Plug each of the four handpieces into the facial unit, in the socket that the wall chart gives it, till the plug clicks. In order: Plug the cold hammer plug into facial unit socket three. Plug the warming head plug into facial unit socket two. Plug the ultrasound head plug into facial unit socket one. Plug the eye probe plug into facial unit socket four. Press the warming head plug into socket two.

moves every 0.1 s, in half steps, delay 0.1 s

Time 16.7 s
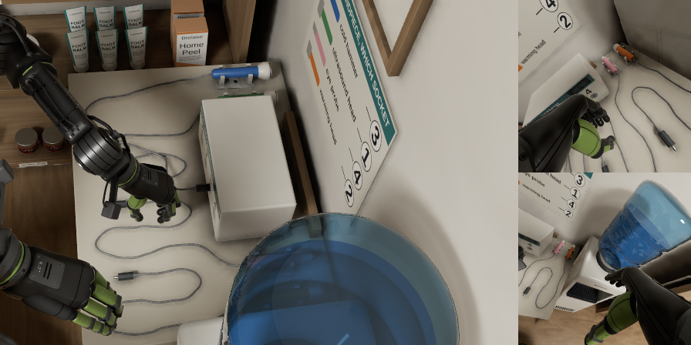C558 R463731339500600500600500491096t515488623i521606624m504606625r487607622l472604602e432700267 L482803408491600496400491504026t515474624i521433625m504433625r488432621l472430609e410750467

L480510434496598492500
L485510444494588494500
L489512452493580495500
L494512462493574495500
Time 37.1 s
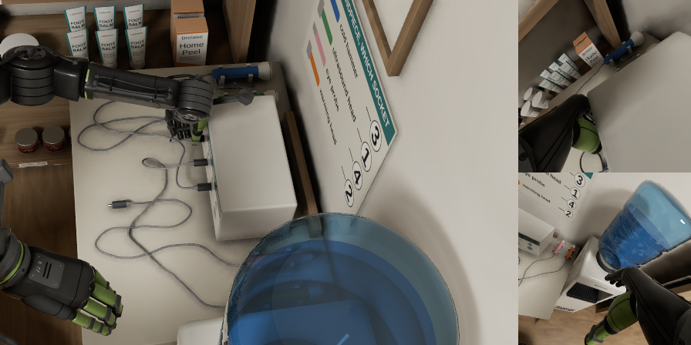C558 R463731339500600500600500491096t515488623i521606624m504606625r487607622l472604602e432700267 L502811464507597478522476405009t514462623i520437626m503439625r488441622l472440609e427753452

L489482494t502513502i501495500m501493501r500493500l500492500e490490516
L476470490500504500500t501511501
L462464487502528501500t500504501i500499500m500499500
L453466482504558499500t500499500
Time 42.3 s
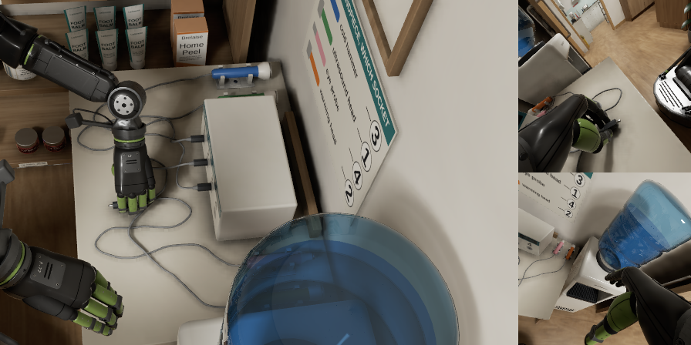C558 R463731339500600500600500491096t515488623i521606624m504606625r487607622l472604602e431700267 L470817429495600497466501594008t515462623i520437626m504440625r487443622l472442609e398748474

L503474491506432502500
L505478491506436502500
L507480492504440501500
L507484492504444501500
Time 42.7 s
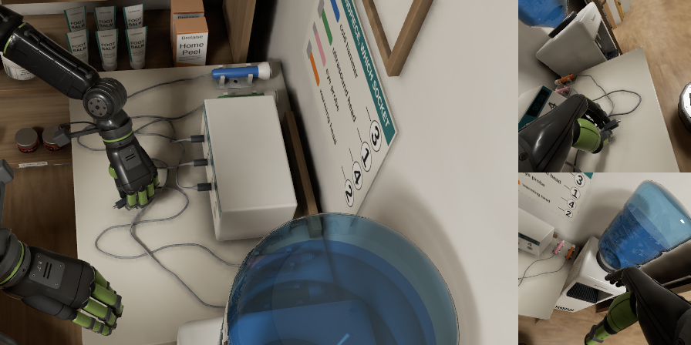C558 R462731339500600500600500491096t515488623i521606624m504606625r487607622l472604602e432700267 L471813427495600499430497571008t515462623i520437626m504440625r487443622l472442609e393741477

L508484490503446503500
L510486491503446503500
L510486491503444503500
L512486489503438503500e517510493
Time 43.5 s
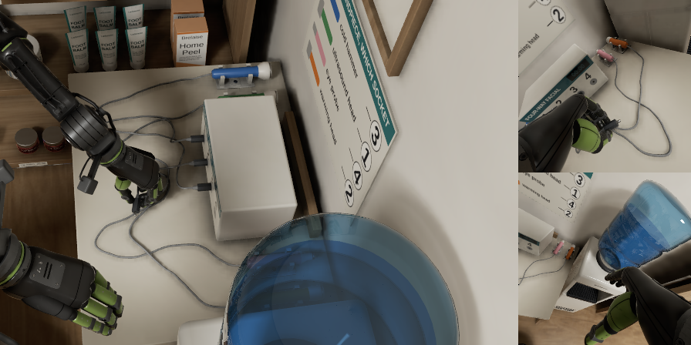C558 R463731339500600500600500491096t515488623i521606624m504606625r487607622l472604602e432700267 L477808423491599493404489474008t515462623i520437626m504440625r487443622l472442609e402748472

L524492481497396508500
L519496481495396507500e573546434
L519500481494396506500e568540431
L517504482494396504500e561538428
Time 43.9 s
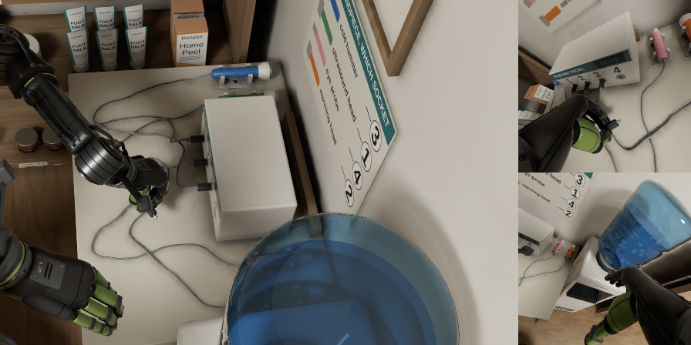C558 R463731339500600500600500491096t515488623i521606624m504606625r487607622l472604602e432700267 L481807419494599484442484420008t515462623i520437626m504440625r487443622l472442609e416759459

L512508483492400504500e553520438
L509508486493408502500e547494455
L505506491496428501500e537480473
L502504494496452501500e523486483
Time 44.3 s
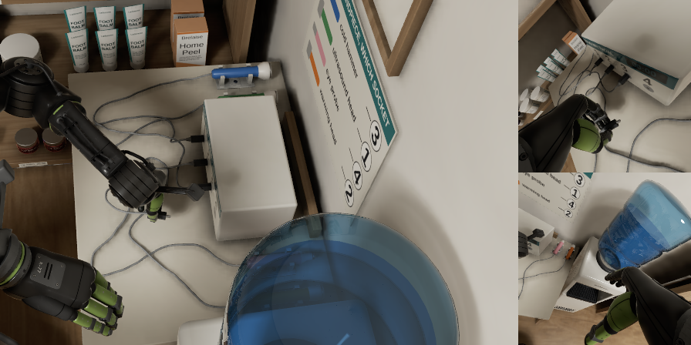C558 R463731339500600500600500491096t515488623i521606624m504606625r487607622l472604602e432700267 L485809416506597478507478403008t515462623i520437626m504440625r487443622l472442609e426759449

L499500496498476499500
L499498497500492500500
hold
hold
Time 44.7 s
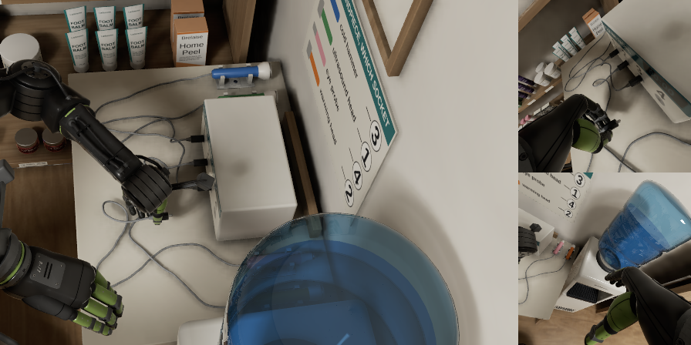C558 R463731339500600500600500491096t515488623i521606624m504606625r487607622l472604602e432700267 L486810416509597478523477406008t515462623i520437626m504440625r487443622l472442609e427759448

L506498500
L520500503500502500500
L537500504501504498500
L551500507501506496500
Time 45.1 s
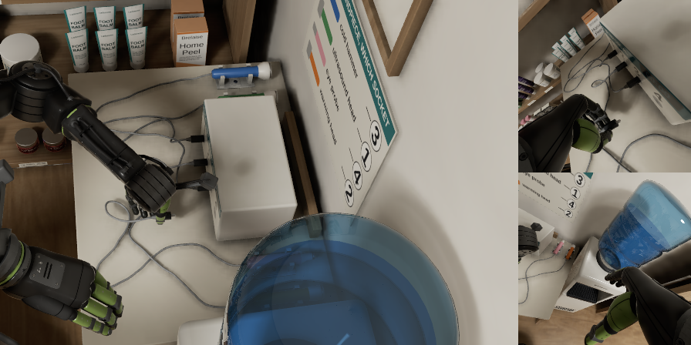C558 R463731339500600500600500491096t515488623i521606624m504606625r487607622l472604602e432700267 L490811417509597478522477405008t515462623i520437626m504440625r487443622l472442609e429758446

L558498509
L560498510501502498500
L549498506
L535496504
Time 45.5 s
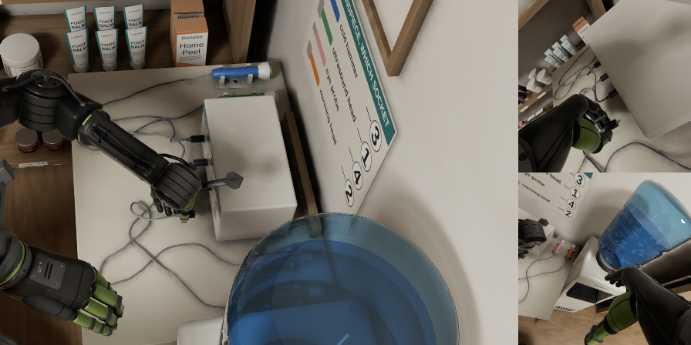C558 R463731339500600500600500491096t515488623i521606624m504606625r487607622l472604602e432700267 L501811419509597478520476405008t515462623i520437626m504440625r487443622l472442609e435756439

L522496503
L516496503
L510498501
L508496501
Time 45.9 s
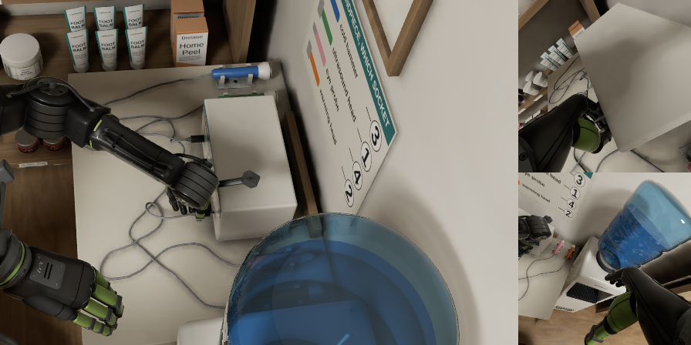C558 R463731339500600500600500491096t515488623i521606624m504606625r487607622l472604602e432700267 L507811420509597478519477405008t515462623i520437626m504440625r487443622l472442609e437755436

L507496498
hold
hold
hold
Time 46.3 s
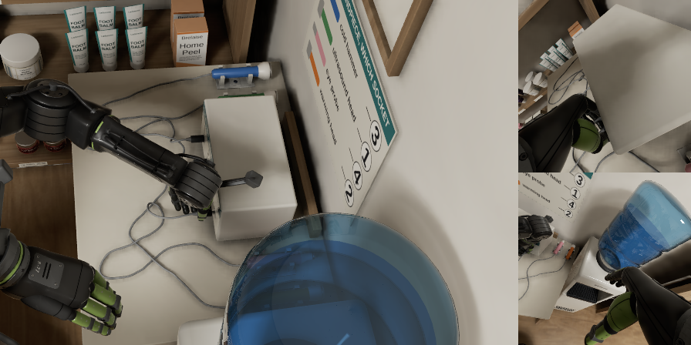C558 R462731339500600500600500491096t515488623i521606624m504606625r487607622l472604602e432700267 L507811420509597478520477405008t514462623i520437626m504440625r487443622l472442609e437755435

L507496498t504477490i500517494m500508497r500503500l500501500
L511496499
L515494499
L517492500
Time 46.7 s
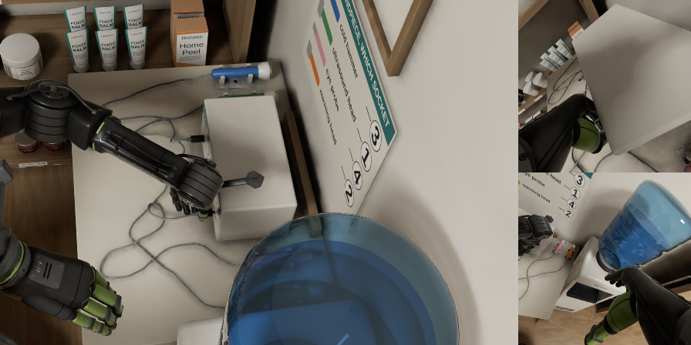C558 R462731339500600500600500491096t515488623i521606624m504606625r487607622l472604602e432700267 L508811420509597478520477405008t513462623i520438626m503440625r487443623l472443609e438755434

L518492498t505476490
L516496497
L513494498
L513494498
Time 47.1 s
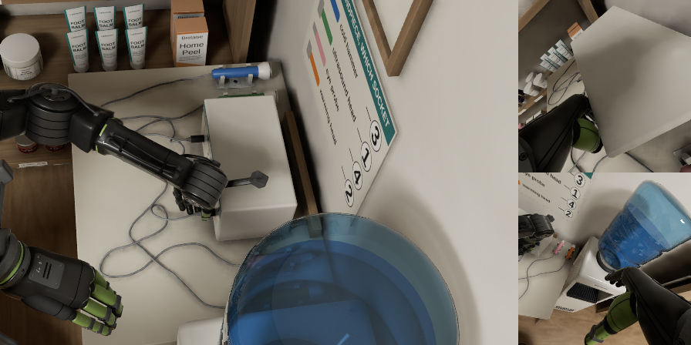C558 R462731339500600500600500491096t515488623i521606624m504606625r487607622l472604602e432700267 L509811420508597478520477405008t513461623i520437626m503440625r487443623l472443609e439754432

hold
hold
hold
L507496498499502497500i500518494l500501500
L501496498500500500500t504484494i500513496m501505498r500499499l500498500
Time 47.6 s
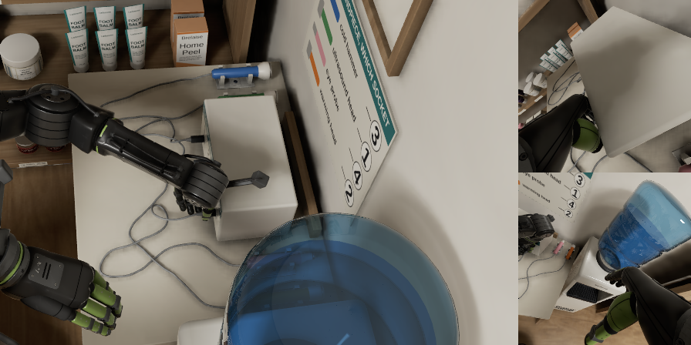C558 R462731339500600500600500491096t515488623i521606624m504606625r487607622l472604602e432700267 L509811420508597478520477405008t513461623i520437626m503440625r487443623l472443609e439754432

L499496497t502500499i501503498m501498499r500493499l500492500
L499494497t501511501i501496500m501493500r501492499l500491500
L493486496t501513501i501496500m500493500r501491499l500492500
L480474495t501512501i500496500m500494500l501493500
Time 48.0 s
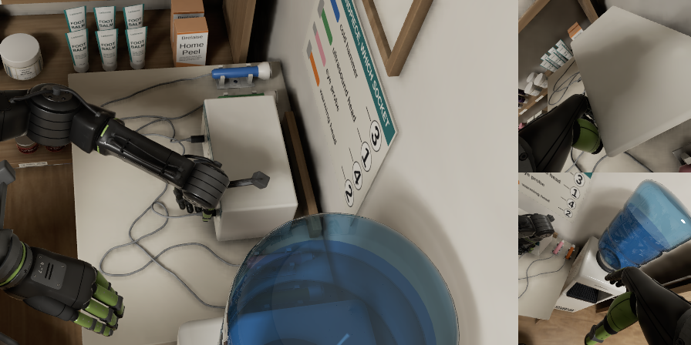C558 R463731339500600500600500490096t515488623i521606624m504606625r487607622l472604602e432700267 L509810419508597478520477405021t515470624i521434626m504434625r488435621l472434609e439754433

L459464496t500517501i500486500m500486500r500488500l501485500e484492539
L442460497498502499500m500487500r500487500l500485500
L427460502499504497500t500509500m500491500r500489500e465490564
L418466512r500495500e460472573
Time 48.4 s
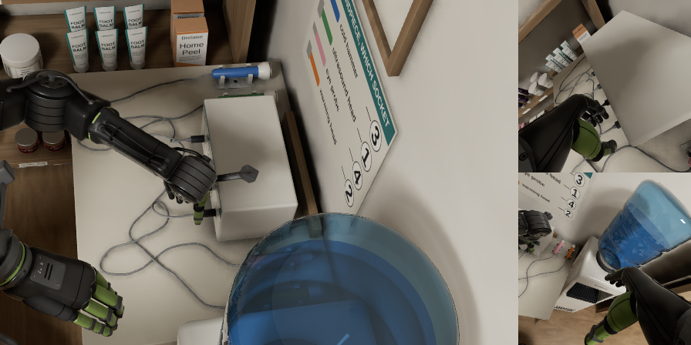C558 R463731339500600500600500491096t515488623i521606624m504606625r487607622l472604602e432700267 L498802419509597478518476405050t515486625i521420626m504420625r488421621l472418609e433753444

L414476521498504499500e456466574
L414482528e449476567
L419488531
L429492533499502502500
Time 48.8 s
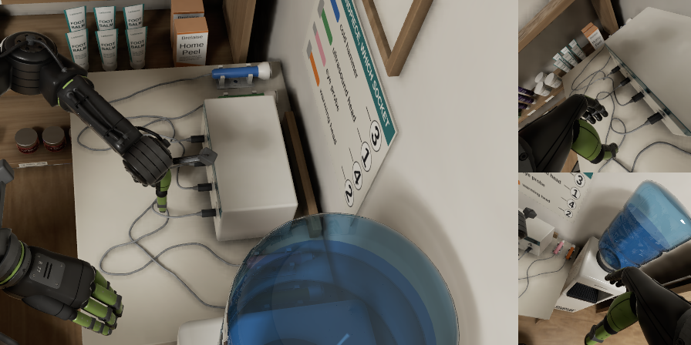C558 R463731339500600500600500491096t515488623i521606624m504606625r487607622l472604602e432700267 L483799424510597477516476404052t515487624i521420626m504420625r488419621l472417609e422747459

L447494526
L464496517
L482498509
hold
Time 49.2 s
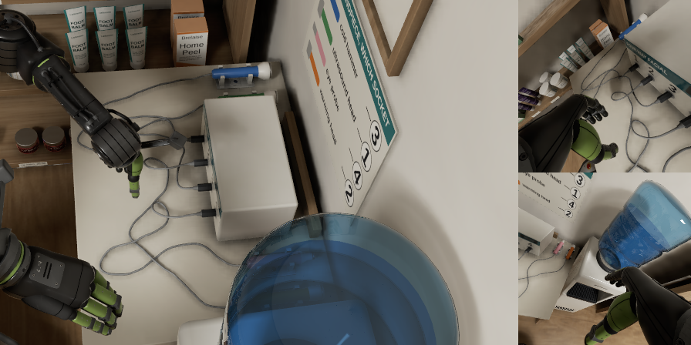C558 R463731339500600500600500491096t515488623i521606624m504606625r487607622l472604602e432700267 L473798429510597477516476404052t515487624i521420626m504420625r488419621l472417609e415746465

hold
hold
L506498506t500493500i500506500m500506500r500506500l500506500
L516498516t500487500i500512500m500512500r500512500l500512500
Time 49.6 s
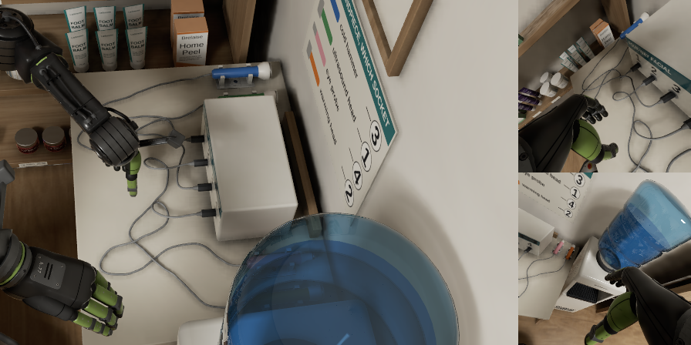C558 R463731339500600500600500491096t515488623i521606624m504606625r487607622l472604602e432700267 L473798430509597477516476404049t515485624i521421626m504421625r488421621l472419609e415746465

L527500526i500512500m500512500r500511500l500511500
L537504534t501493499i500503499m500501499r500506500l500505500
L546506537t500498500i500503500m500502500r500502500l500502500
L552506539500498500500t500495499i500505499m500502500r500501500
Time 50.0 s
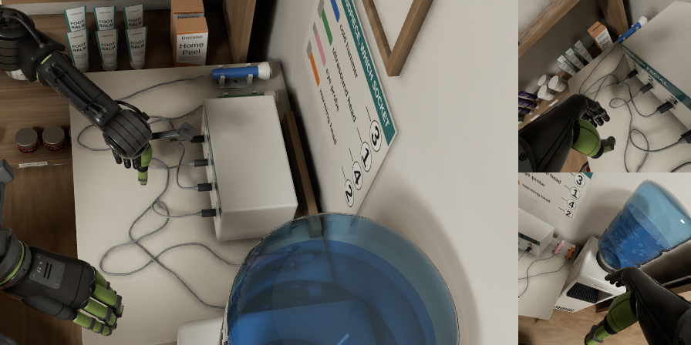C558 R463731339500600500600500491096t515488623i521606624m504606625r487607622l472604602e432700267 L480799436509597477516476404028t515474624i521431625m504430625r488431621l472429609e417746464

L555508538t501487497i499511498m500506499
L553512535t500497500i500502500m500501500
L555518532t500505501i500496501
L554524527t499508502m500499501
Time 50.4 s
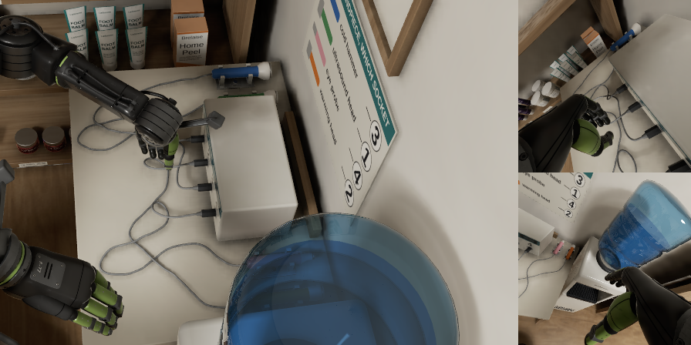C558 R463731339500600500600500491096t515488623i521606624m504606625r487607622l472604602e432700267 L492802445509597476517475405017t516467623i521437625m504433625r488432621l472430609e422747459

L546530520
L536532512
L523528506
L510520501t500494500i500505500m500505500r500505500l500505500
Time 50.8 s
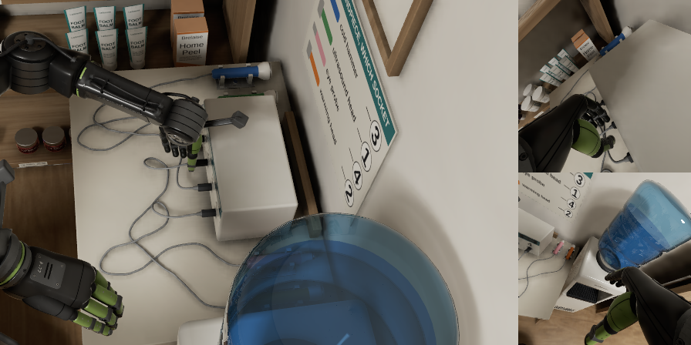C558 R463731339500600500600500491096t515488623i521606624m504606625r487607622l472604602e432700267 L502809449509597476517475405025t515473624i521433625m504433625r488432621l472430609e428749453

L503510499
Lt500494500i500506500m500506500r500505500l501506500
Lt500495500i500506500m500506500r500505500l501506500
Lt500496500i500501500m500506500r500505500l500506500
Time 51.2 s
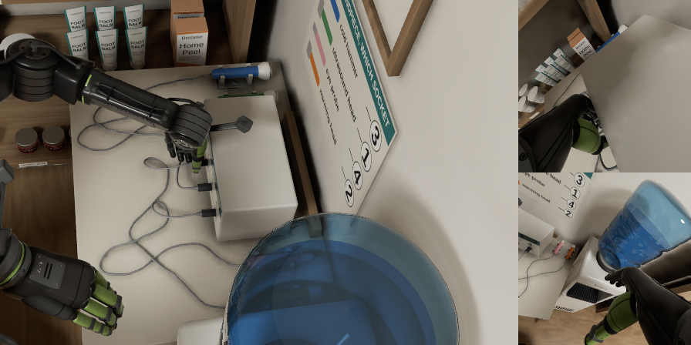C558 R463731339500600500600500491096t515488623i521606624m504606625r487607622l472604602e432700267 L503812449509597477517475405014t515467625i521438626m504439626r488438621l472436609e428750452

Lt500500499m500506500r500505500l500506500
Lt500501499m500506499r500505500l500506500
Lt500493498i500507498m500502499r500506500
Lt501481495i499511497m500502498
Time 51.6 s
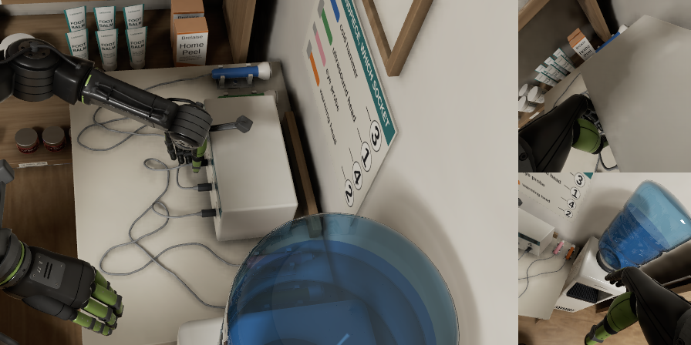C558 R463731339500600500600500491096t515488623i521606624m504606625r487607622l472604602e432700267 L503812449509597477517475405011t515468624i521438626m504445626r488444622l472444610e428750452

Lt503473490i499514495m501504497
Lt503473489i499516494m501506496
Ll500501500
Lm500507497
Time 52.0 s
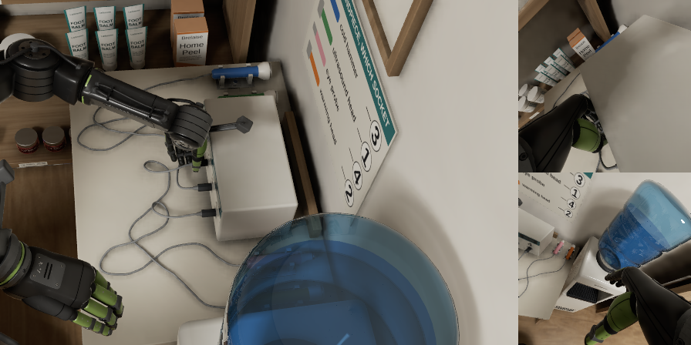C558 R463731339500600500600500491096t515488623i521606624m504606625r487607622l472604602e431700267 L503812449509597477517475405008t515464624i521439626m504443625r488447622l472445609e428750452

hold
hold
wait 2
L499494497
hold
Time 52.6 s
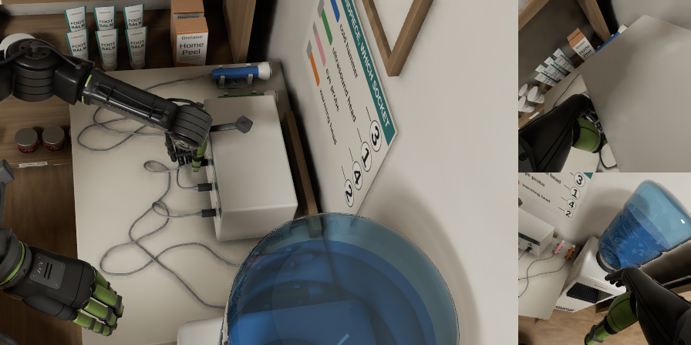C558 R463731339500600500600500491096t515488623i521606624m504606625r487607622l472604602e432700267 L503811449509597477517475405008t515464624i521439626m504443625r488447622l472446609e428750452

hold
hold
L503496499t503473488i499518493m501508496
L506494500t503472488
L509494499
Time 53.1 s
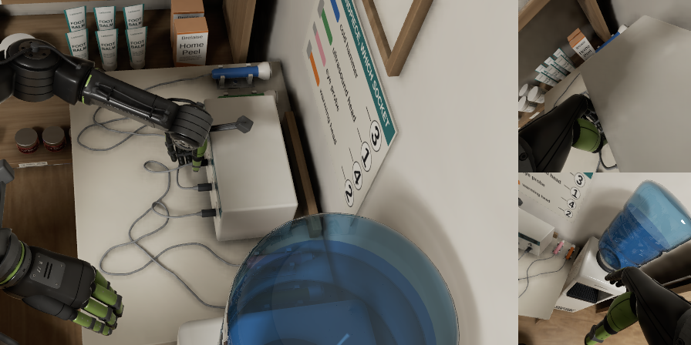C558 R463731339500600500600500491096t515488623i521606624m504606625r487607622l472604602e432700267 L503812449509597477517475405008t514464624i521439626m504443625r488447622l472446609e429750452

L513494498
L515494499r500502500
L515494499
L515494499
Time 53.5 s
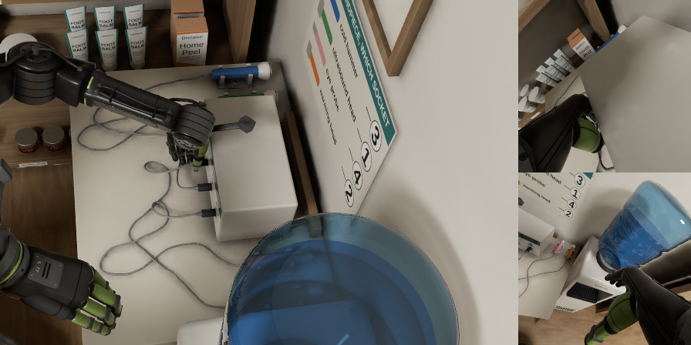C558 R462731339500600500600500491096t515488623i521606624m504606625r487607622l472604602e432700267 L504811449508597477518476405008t513463624i521439626m504442625r487447622l472446609e430750450

L517492500
hold
hold
hold
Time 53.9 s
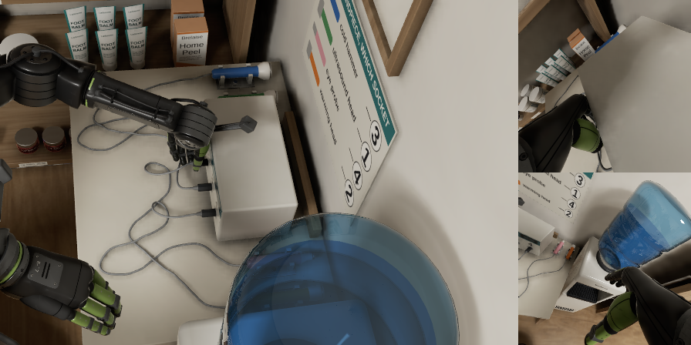C558 R462731339500600500600500491096t515488623i521606624m504606625r487607622l472604602e432700267 L504811450508597477518476405008t511463624i521439626m504442626r487447623l472446609e430750449

L507494498501500498500t506476490i500516495m500508497r500500499l500499500
L503494499500500500500t505489496i500507497m500501498r500494499l499493500
L500494500t503505500i500498499m500493499r501492499l499488500
L498492499t503510501i500494500m500491500r501489499l500491500e497490508
L490484499t503511501i500494500m500491501r500490500l500492500
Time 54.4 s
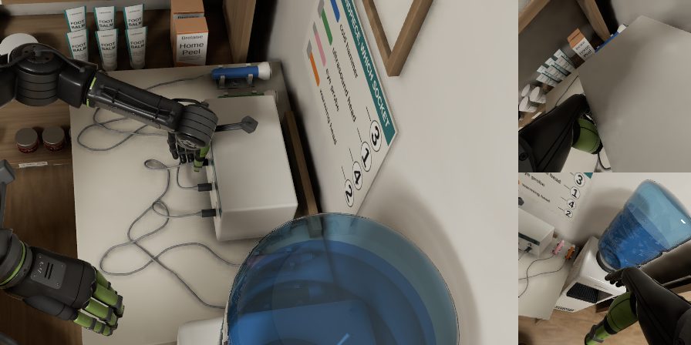C558 R463731339500600500600500490096t515488623i521606624m504606625r487607622l472604602e432700267 L504811449507597477518476405020t515470624i521434626m504434625r488436621l472435609e430749450

L479474495l501494500
L461466491t500515500i500487500m500487500r500485500l500486500
L446460484i500488500m500488500l500485500
L434460475
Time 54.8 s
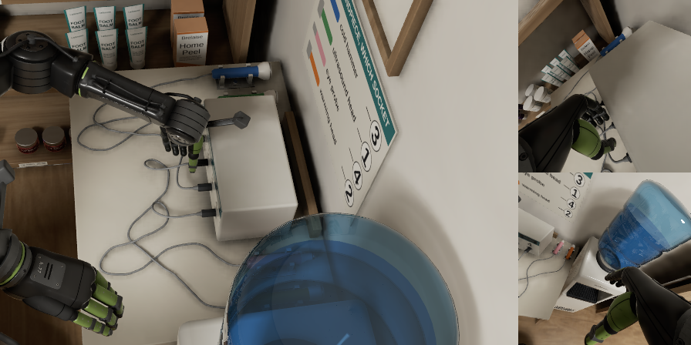C558 R463731339500600500600500491096t515488623i521606624m504606625r487607622l472604602e432700267 L496804447508597477518476405048t515485625i521421626m504421626r488421621l472419610e425747457

L428464464499500497500r500497500
L427472454
L430478446
L437484444
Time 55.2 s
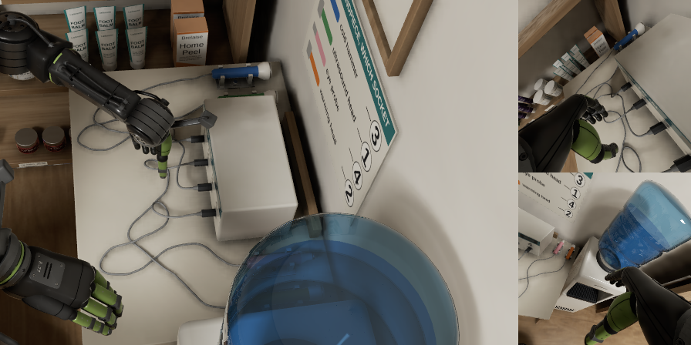C558 R463731339500600500600500491096t515488623i521606624m504606625r487607622l472604602e431700267 L482799439510597477517476405052t515487624i521420626m504420626r488419621l472417610e417746464

L444488447500500500500
L458494456e497498503
L472496469
L487496483
